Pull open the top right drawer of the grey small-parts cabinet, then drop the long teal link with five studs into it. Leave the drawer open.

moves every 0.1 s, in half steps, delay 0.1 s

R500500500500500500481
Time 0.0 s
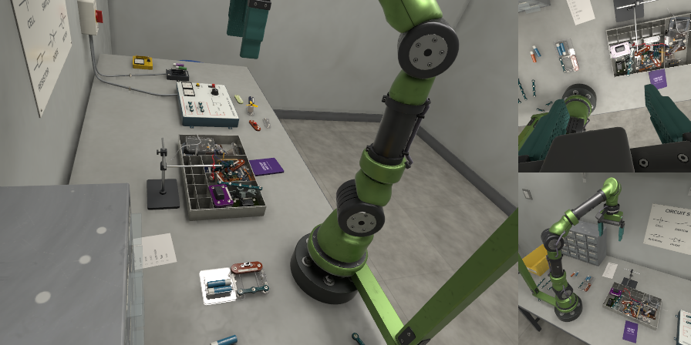C537 R502547393500600500473500596094e565527370

R496506490
R493516474499500503500
R487528454
R483536435499500503500
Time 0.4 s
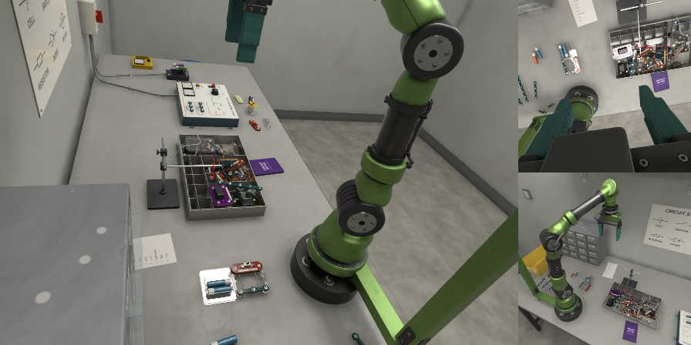C537 R500549389499600500473500596075e567527370

R480544423499500506500
R476550413497500507500
R474554410497500507500
R476554409499500506500
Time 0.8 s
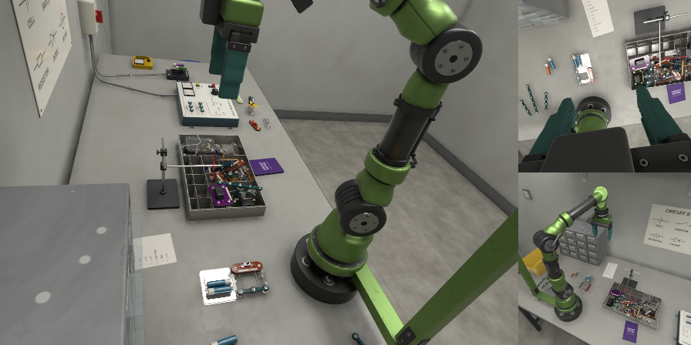C537 R496559372496600499473500596075e571527368

R476552409499500506500
R475552407497500507500
R476554409497502507500
R474554410497502507500
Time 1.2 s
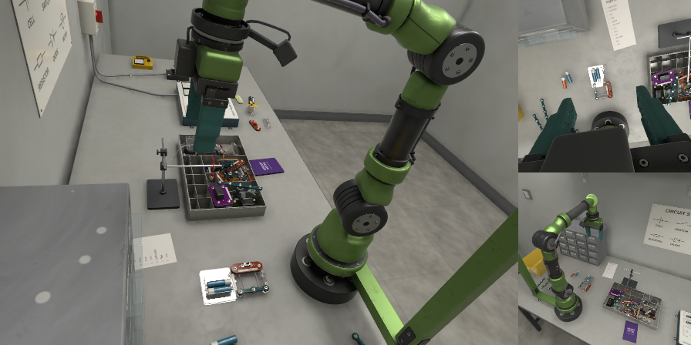C537 R490571352491600498473500596075e571527367

R474554413497500507500
R475552419497500507500
R474552432
R473552449499500503500
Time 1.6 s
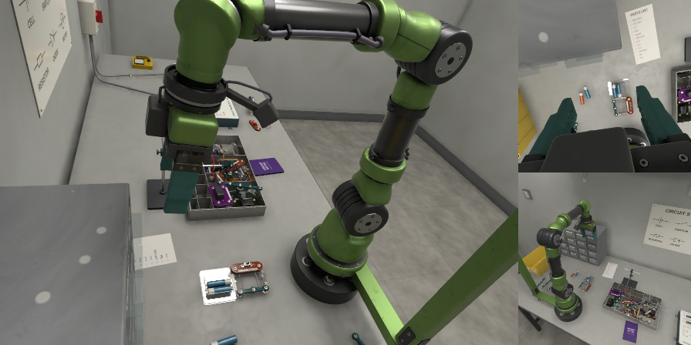C537 R484584333487599497473500596075e563528365

R473548465
R474546481
R479538492
R485530498
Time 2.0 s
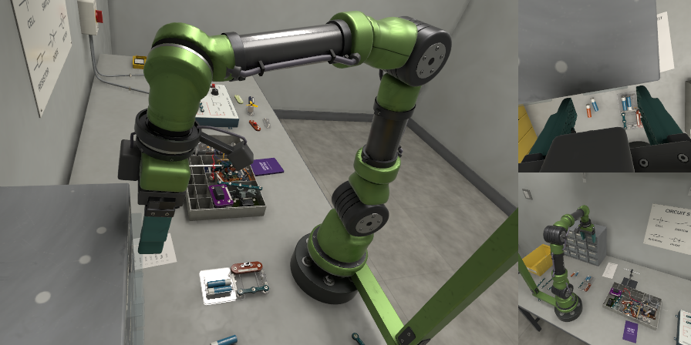C537 R479593328487599497473500596075e557529363

R492518498
R497508499
hold
R500500500500500500476
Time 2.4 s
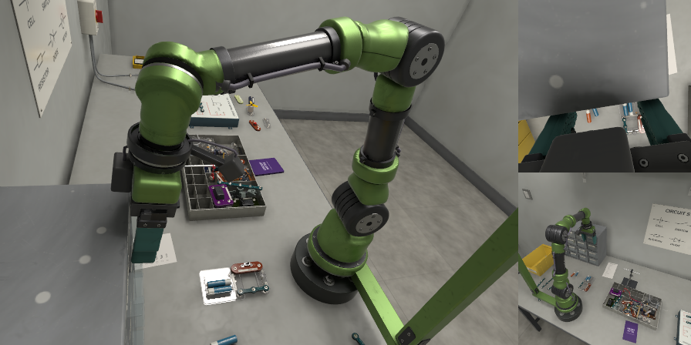C537 R478596327487599496473500596075e555529363

hold
hold
hold
R498500501
hold
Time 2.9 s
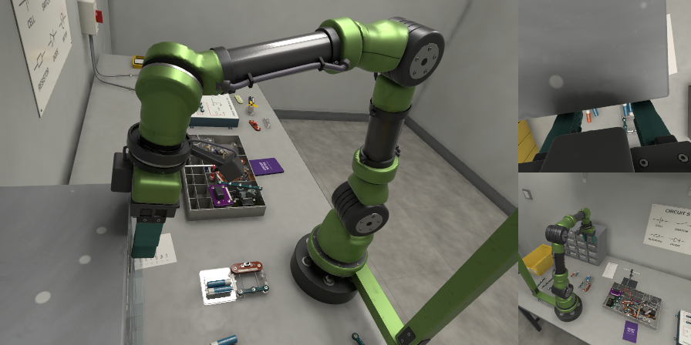C537 R478596328486599497474500596056e555529363

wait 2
R512500500500500500495
R525500503
R544500510
R558500513
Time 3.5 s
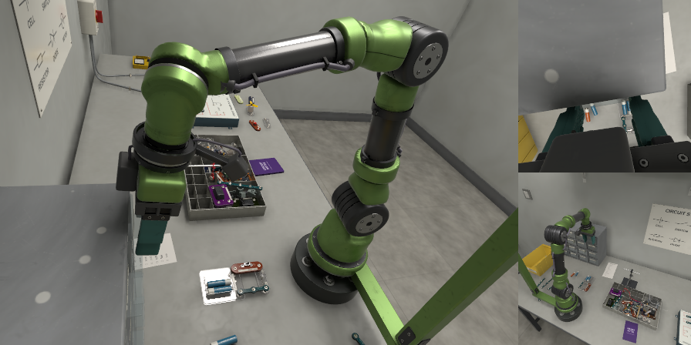C537 R480596328486599497474500596056e557529363

R566500515
R570500517
R572500516
R569500516
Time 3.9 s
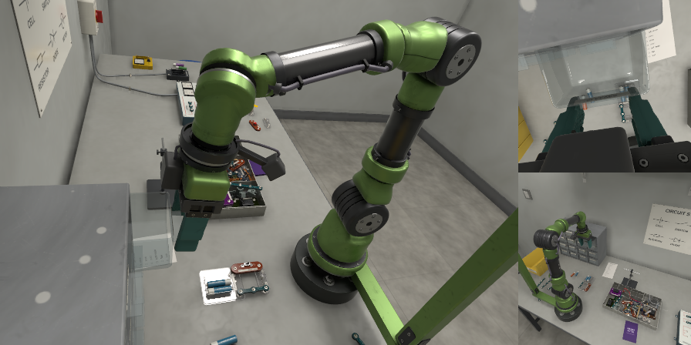C537 R493596332486599497474500596056e571527366

R558500513
R544498510
R529498505
R518498503499500498512
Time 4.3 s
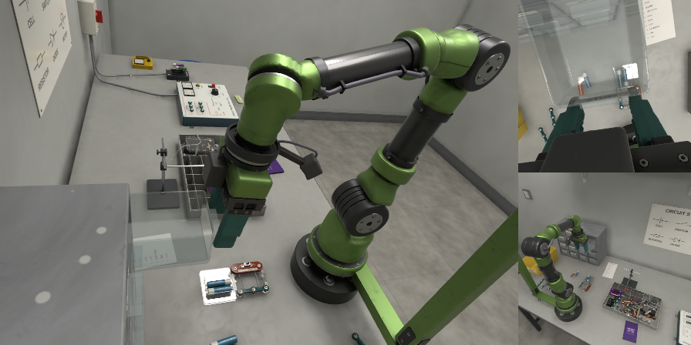C537 R504596335486599497474500596056e583528369

R512498500
hold
hold
R501500502
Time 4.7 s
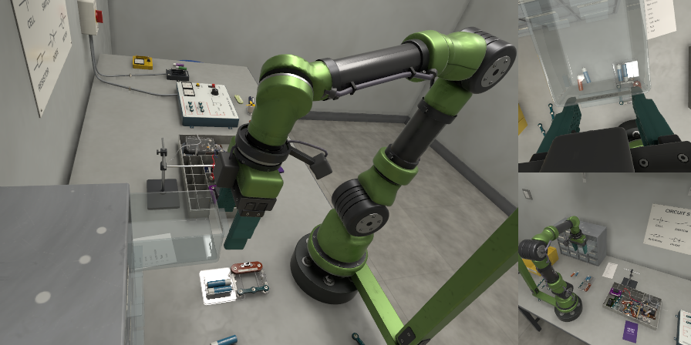C537 R507596335486599496474500596068e585528370

hold
hold
hold
R515500505
R531500511
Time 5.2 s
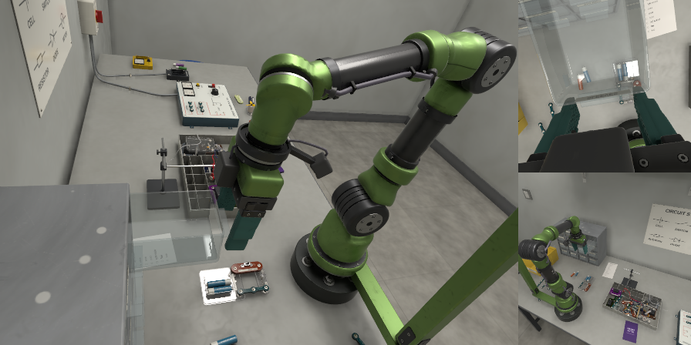C537 R507596336486599496474500596068e585528370

R543502523
R548506538502502499500
R547512560502504496500
R539516582501506494463
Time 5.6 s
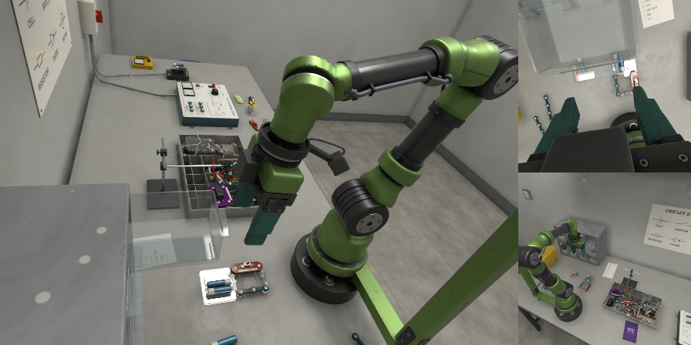C537 R517597342487599497474500597068e598532373

R531522594501508494500
R522526599501508494500
R513530600501508494500
R504534601502508496500
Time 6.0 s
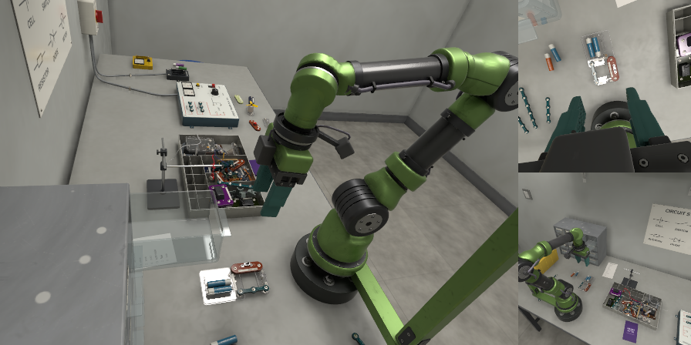C537 R522601359490599497479501598045e604535374

R500536602502508496500
R497536601503510493500
R496534602503510493500
R496534602502508496500
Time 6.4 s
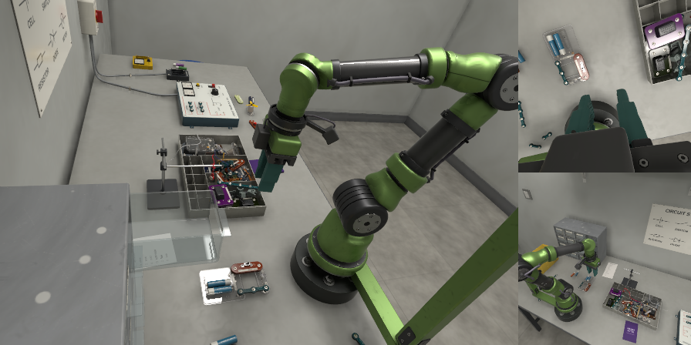C537 R523608380493600498485501599031e602534373

R496536602502508496500
R497538601504508495500
R499544600504508495500
R498550595502508496500
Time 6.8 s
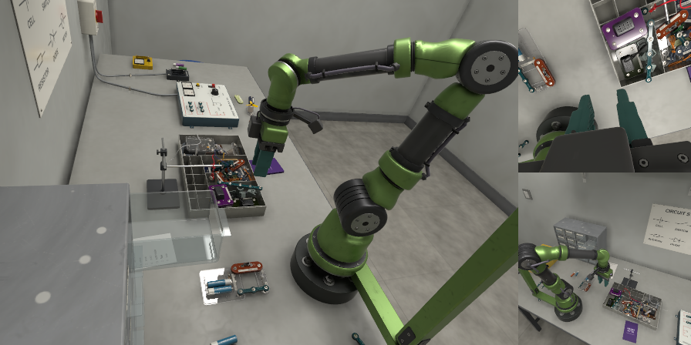C537 R523616401496600499491501600031e590530372

R500552583502508496500
R501554566505508497500
R501548547503506498500
R502536529502504499500
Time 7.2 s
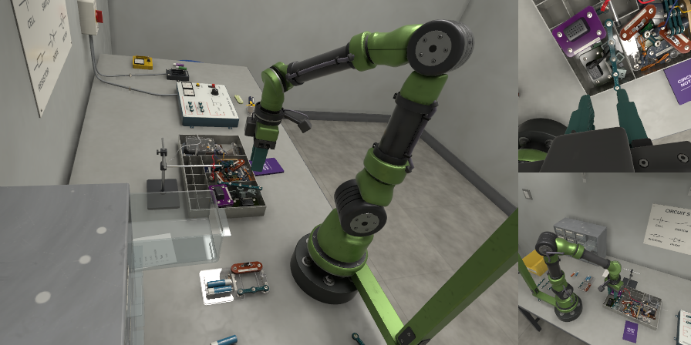C537 R523627418499600499497501600031e570527373

R502520515502502499500
hold
hold
hold
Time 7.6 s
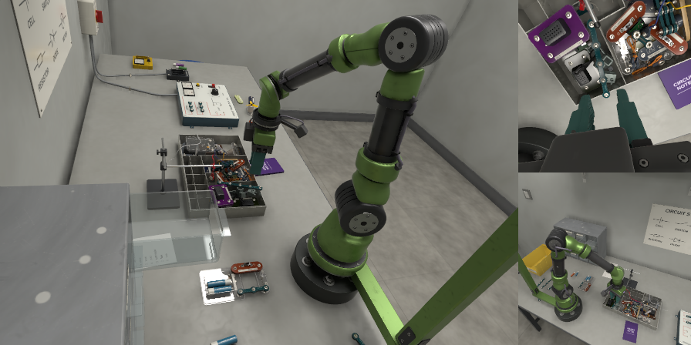C537 R523632422500600500499500600031e562528373

R493514500
R487530499
R485544498
R482552497
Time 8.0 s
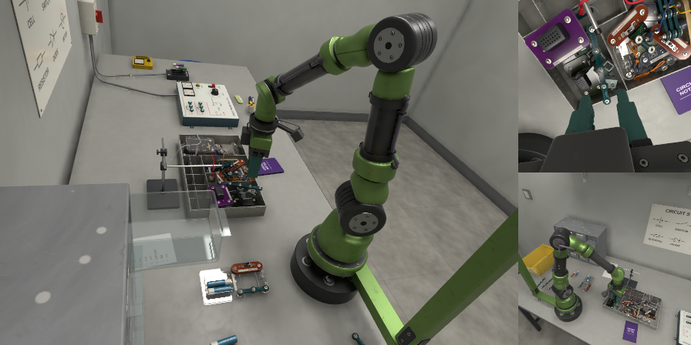C537 R522636422500600500499500600031e558528374

R487552499
R494544499
R498534501
R500524500
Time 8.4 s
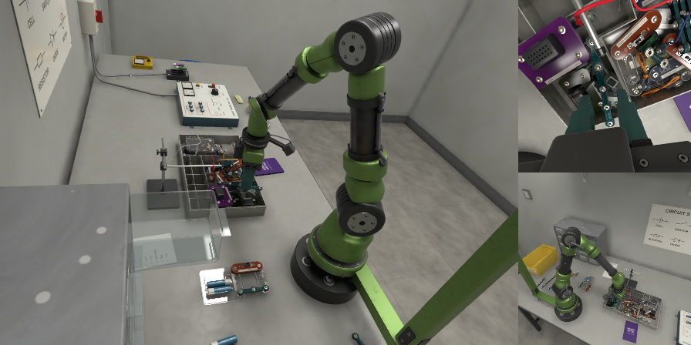C537 R519647422500600500499500600031e546532375

R500514500
hold
hold
R500498500500500500479
hold
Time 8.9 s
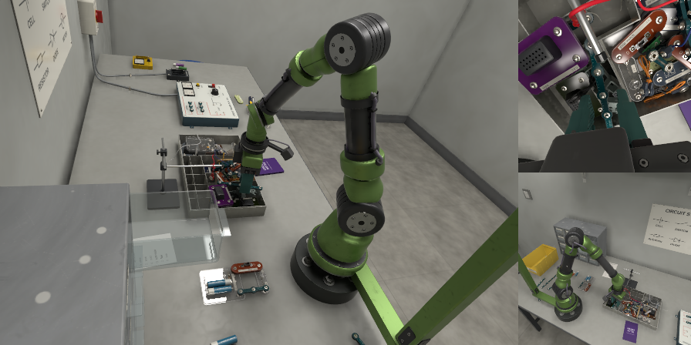C537 R519649422500600500499500600031e543533377

R500500500
hold
hold
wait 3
R500486500
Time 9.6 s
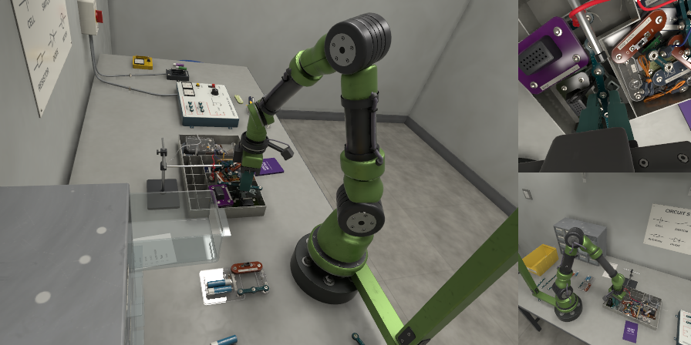C537 R519649422500600500499500600013e543533377

R501470497
R507456489
R513444480
R515430467499500498500
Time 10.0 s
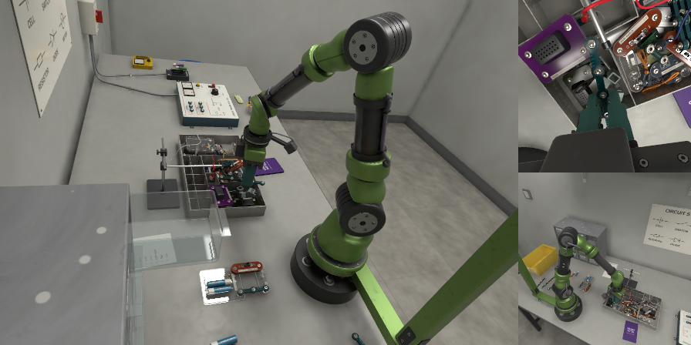C537 R520642420500600501499499600013e550530375

R513420457499500494500
R504416446499502491500
R492416439501502490500
R482418433500500488500
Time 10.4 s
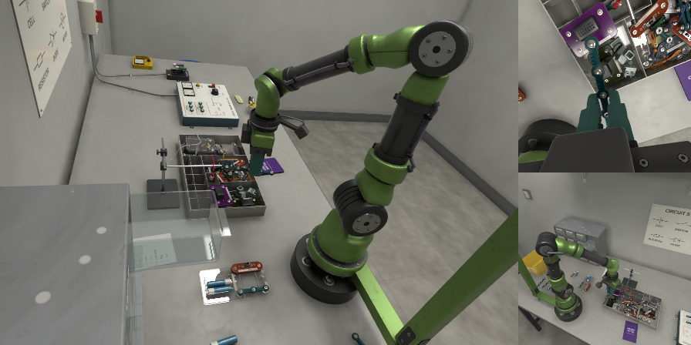C537 R522625410504600500499500600013e573527373

R477420429498500489500
R476422428498502489500
R473422427498502489500
R473422427498500489500
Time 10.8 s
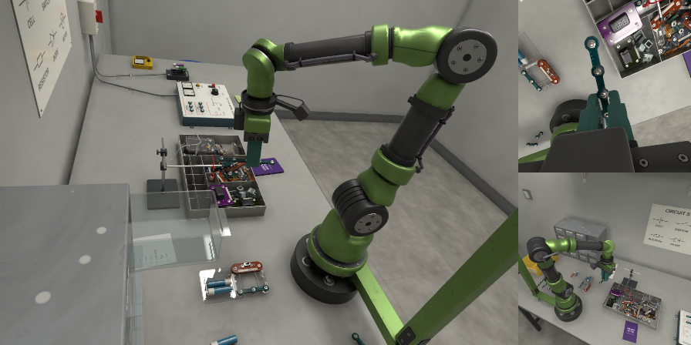C537 R517608396512599501500499600013e582528373

R473422427499500491500
R472424425499500491500
R473428423498502489500
R471434417498502489500
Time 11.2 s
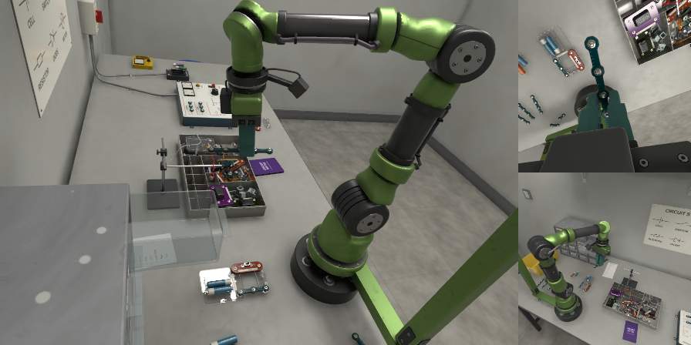C537 R512591380518598500501499600013e579528373

R471442412498500489500
R472452407499500491500
R472460402499500491500
R471470400498500489500
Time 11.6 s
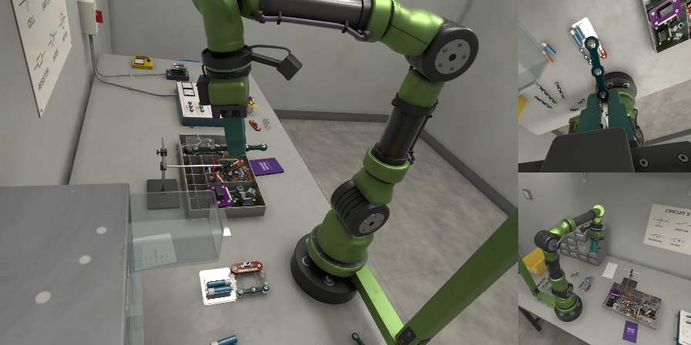C537 R506579362525597500502499600013e570527369

R472480399498502489500
R475490404497502492500
R477498415499500494500
R482502433499500494500
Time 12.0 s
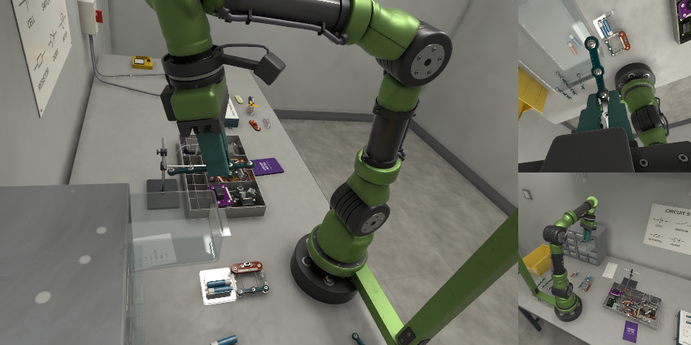C537 R500575341532595499502500600013e558528363

R488502455
R495502477
hold
hold
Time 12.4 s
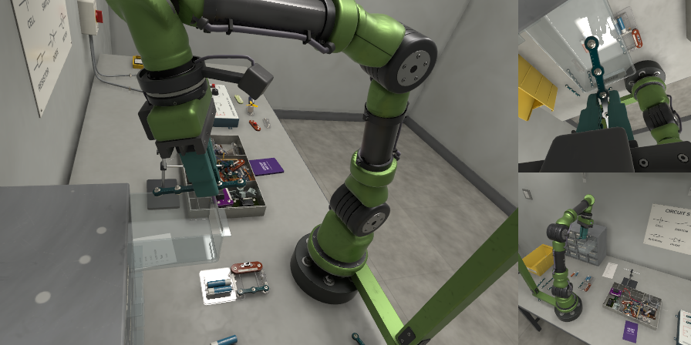C537 R498576333534594499502500600013e551530359

R500500500
R497502499
R490514499
R481526496
R472538494502502499500
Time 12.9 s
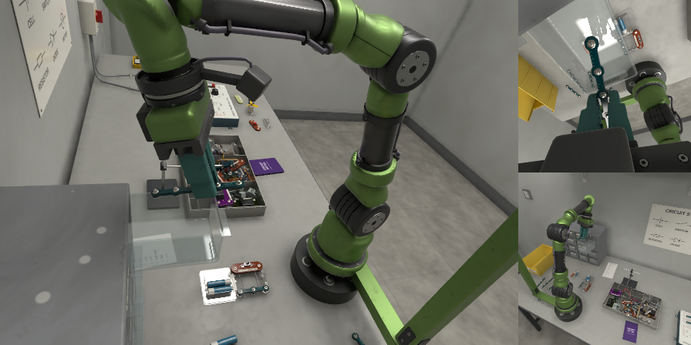C537 R497577333534594499502500600013e551530359

R467544492
R469544491
R471540492
R480536494499500510500
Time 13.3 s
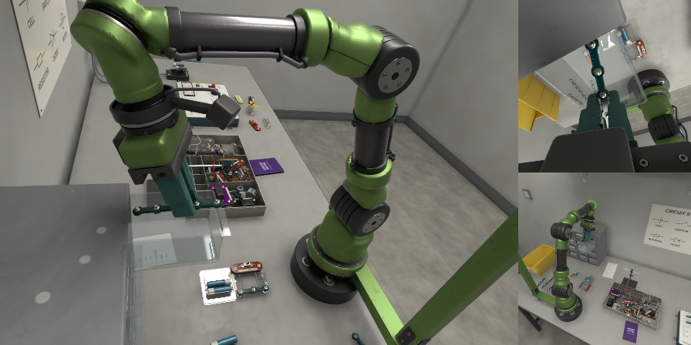C537 R491586331534594499503500600013e545533356

R486534497500500519500
R493530497501500528500
R497528499501500532500
R500526500502500537500
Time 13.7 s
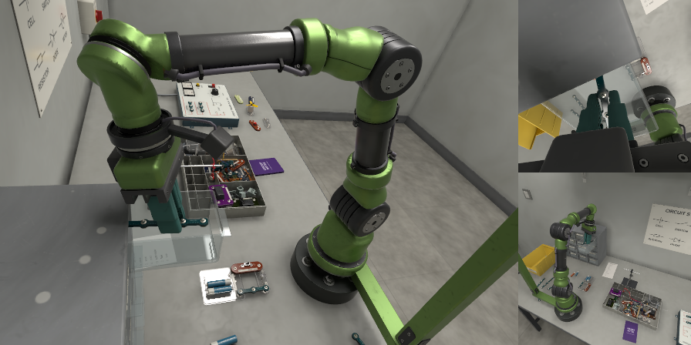C537 R488594330520598500503499600013e550531357

R498526501501500535500
R497522499499498522500
R499518498500498507510
R500512500
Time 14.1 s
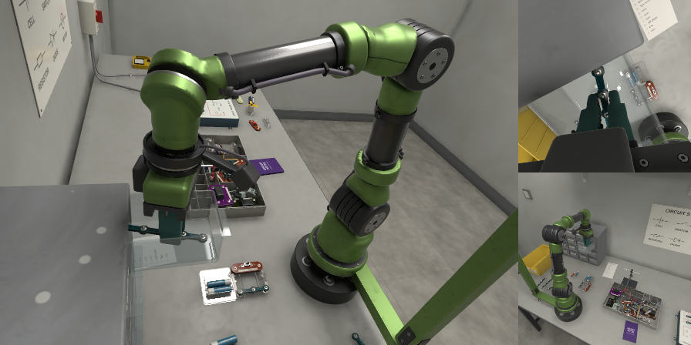C537 R487599330501600500503500600013e557529360

R500504500500500500500
hold
hold
hold
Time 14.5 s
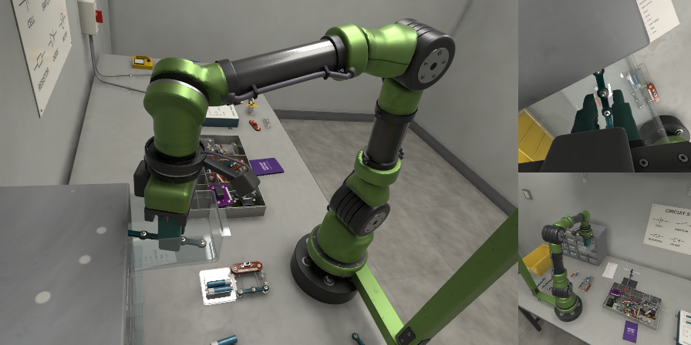C537 R487600330500600500503500600023e557529360

hold
hold
R500484500
R500464500
R500442500
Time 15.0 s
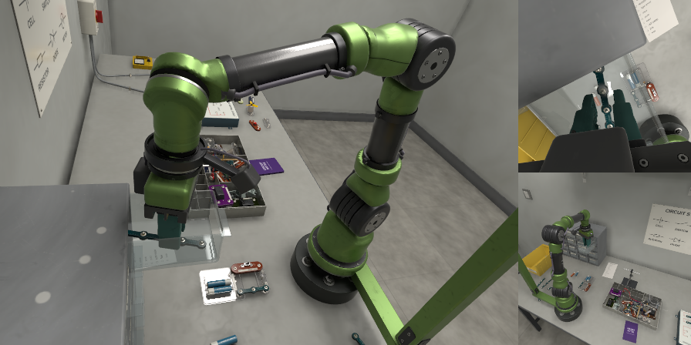C537 R487598330500600500503500600023e558529361

R500426500500500500540
R504416502500500500540
R509414504500500500540
R526420507500500500540
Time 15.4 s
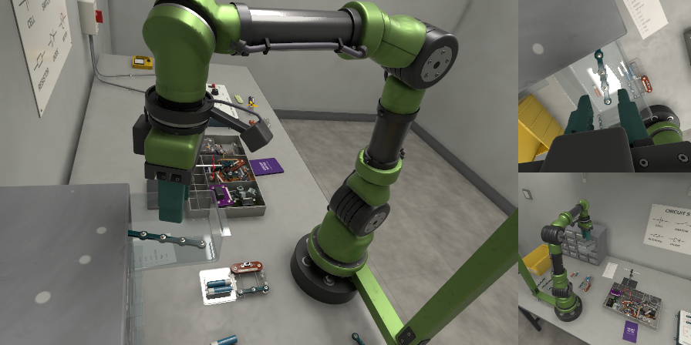C537 R488582330500600500503500600040e559528361

R542430511500500500540
R542446511500500500533
R532462510
R518480505
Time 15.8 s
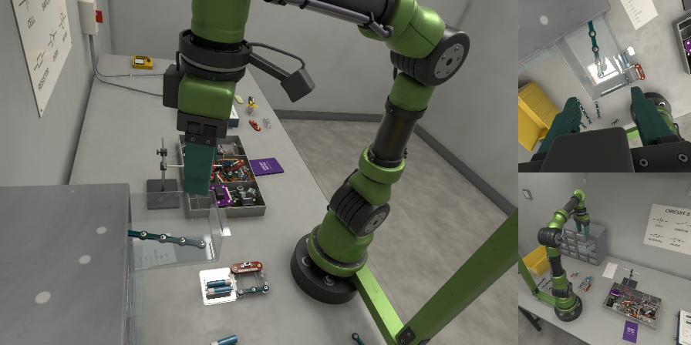C537 R496567333500600500503500600077e565527365

hold
hold
hold
hold
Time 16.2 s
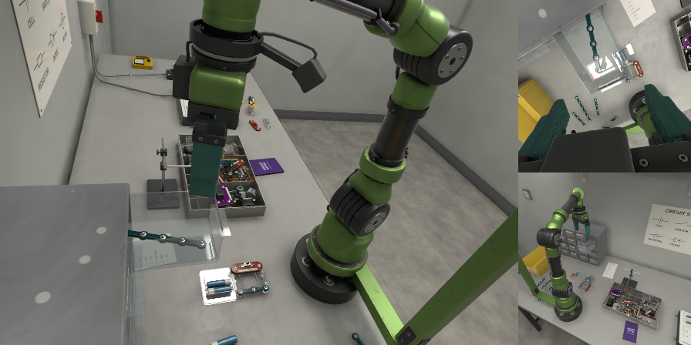C537 R497566333500600500503500600094e565527365

hold
hold
hold
hold
